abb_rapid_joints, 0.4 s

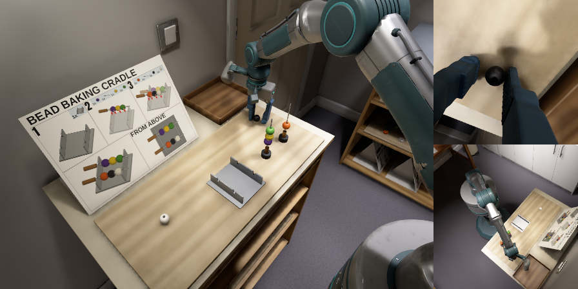R joints 39 57 71 0 51 51, 568 -428 25, 1 0 -100, 100 0 1, 36. Torso joints 227. Camera 306 313 661, 35 -61 -71, -88 -48 -2
MoveAbsJ [38.6,57.4,71.0,0.2,50.8,51.0], vmax, fine, tool0;
g_MoveTo 35.7;
Set_torso [226.8];

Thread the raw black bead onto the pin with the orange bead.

MoveAbsJ [38.5,57.0,71.1,0.2,51.2,51.1], vmax, fine, tool0;
g_MoveTo 23.5;
